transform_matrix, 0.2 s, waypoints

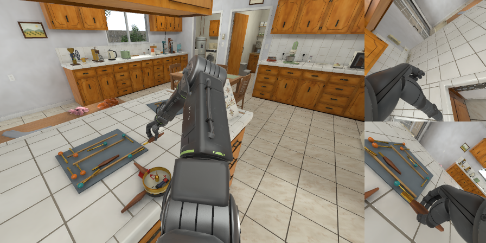R 357 -675 109, 0 0 -100, 91 -41 0, 18, tips 13 25 104, 20 55 105, 5 55 105, -8 33 49, -17 32 46. L 467 362 388, 0 0 -100, -100 0 0, 81, tips 13 10 103, 18 -89 104, 3 -90 105, -11 -90 102, -24 -88 86. Base. Head -77 30. Camera 73 -86 572, 19 -85 -50, -98 -22 0
right matrix: 0.409 0.912 0.004 0.357 0.912 -0.409 -0.004 -0.675 -0.002 0.005 -1.000 0.109; gripper: 0.018; thumb: 0.013 0.025 0.104; index: 0.020 0.055 0.105; middle: 0.005 0.055 0.105; ring: -0.008 0.033 0.049; little: -0.017 0.032 0.046
left matrix: 0.001 -1.000 -0.003 0.467 -1.000 -0.001 -0.003 0.362 0.003 0.003 -1.000 0.388; gripper: 0.081; thumb: 0.013 0.010 0.103; index: 0.018 -0.089 0.104; middle: 0.003 -0.090 0.105; ring: -0.011 -0.090 0.102; little: -0.024 -0.088 0.086
base: 0.000 0.000 0.000
head: -1.347 0.522

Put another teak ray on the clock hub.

right matrix: 0.409 0.913 0.003 0.358 0.913 -0.409 -0.001 -0.676 0.000 0.003 -1.000 0.108; gripper: 0.003; thumb: 0.015 0.041 0.098; index: 0.019 0.047 0.103; middle: 0.005 0.046 0.102; ring: -0.008 0.034 0.049; little: -0.016 0.032 0.046
left matrix: 0.001 -1.000 -0.002 0.467 -1.000 -0.001 0.000 0.361 0.000 0.002 -1.000 0.389
base: 0.018 0.023 -0.063
head: -1.346 0.522
